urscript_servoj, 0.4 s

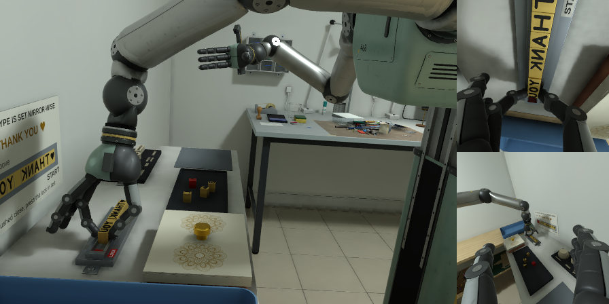R joints -15 48 40 120 -64 36 150, 454 -292 1124, 47 88 -7, 87 -47 -12, 126, tips 0 -75 145, 23 74 147, 0 74 147, -23 74 147. L joints 92 14 -123 63 -73 1 140, 651 241 838, 8 31 -95, -100 1 -9, 13, tips 0 16 144, 23 -78 145, 0 -15 146, -23 -78 145. Torso joints 739. Base. Camera 474 819 1152, -5 -96 -27, -100 3 7
servoj([-0.2703, 0.8315, 0.6897, 2.0958, -1.1117, 0.6311, 2.6246]) # right
rq_move(0) # right
set_thumb([0.000, -0.075, 0.145]) # right
set_index([0.023, 0.074, 0.147]) # right
set_middle([0.000, 0.074, 0.147]) # right
set_ring([-0.023, 0.074, 0.147]) # right
servoj([1.6138, 0.2524, -2.1417, 1.0909, -1.2686, 0.0166, 2.4480]) # left
rq_move(228) # left
set_thumb([0.000, 0.016, 0.144]) # left
set_index([0.023, -0.078, 0.145]) # left
set_middle([0.000, -0.015, 0.146]) # left
set_ring([-0.023, -0.078, 0.145]) # left
set_torso([0.739])
set_base([0.000, 0.000, 0.0000])

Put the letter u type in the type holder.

servoj([-0.2696, 0.8321, 0.6887, 2.0946, -1.1115, 0.6313, 2.6242]) # right
servoj([1.6113, 0.2484, -2.1420, 1.0855, -1.2679, 0.0177, 2.4472]) # left
rq_move(226) # left
set_thumb([0.000, 0.017, 0.144]) # left
set_middle([0.000, -0.016, 0.146]) # left
set_base([0.000, 0.000, -0.0002])
